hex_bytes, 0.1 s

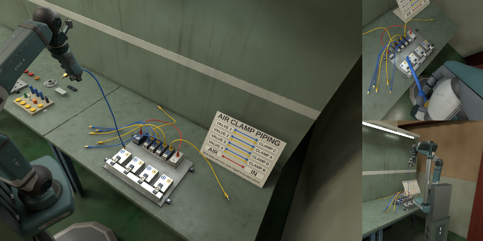R -390 527 757, -48 78 40, 70 62 -37, 1, tips 19 34 106, 19 56 108, 6 45 63. Base. Camera 1156, 6 70 72, 100 -9 0

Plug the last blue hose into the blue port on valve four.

8958BF7577F88A9882FFF800800800800800800800800800800800800
